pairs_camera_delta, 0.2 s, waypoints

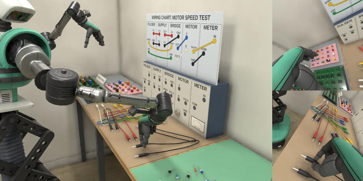R 28 204 900, -9 96 27, -31 -28 91, 0, tips 15 36 124, 16 57 126, 7 45 63, -10 42 56, -22 41 51. L -239 -262 1322, 1 95 31, -70 23 -67, 96, tips 15 12 123, 21 -106 124, 4 -106 125, -13 -107 122, -28 -104 102. Base. Camera 510, -1 -95 -31

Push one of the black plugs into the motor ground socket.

R: position x=+2 y=-13 z=-2 rotation rx=-1.0 ry=+7.6 rz=+2.4 thumb thumb_x=+1 thumb_y=+10 thumb_z=-3 index index_x=+2 index_y=-11 index_z=-4 middle middle_x=+0 middle_y=+0 middle_z=+0 ring ring_x=-1 ring_y=+1 ring_z=-1 little little_x=+0 little_y=+1 little_z=-1 | L: position x=+0 y=+0 z=+0 | base forward=+0 left=+0 turn_left=+0.0
